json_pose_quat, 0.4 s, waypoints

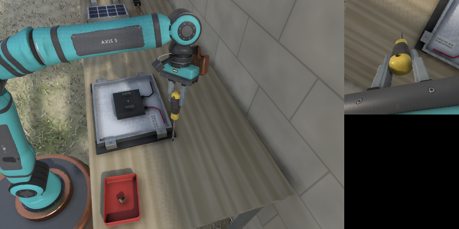R 619 -329 227, -19 -19 -96, -31 94 -13, 31. Camera 293 -721 734, 41 52 -75, 80 -60 3
{"arm": {"position": [0.619, -0.329, 0.227], "rotation": [0.110, 0.150, -0.979, 0.081], "gripper": 0.031}}

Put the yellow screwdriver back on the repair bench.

{"arm": {"position": [0.651, -0.488, 0.192], "rotation": [0.197, 0.318, -0.922, 0.102], "gripper": 0.021}}
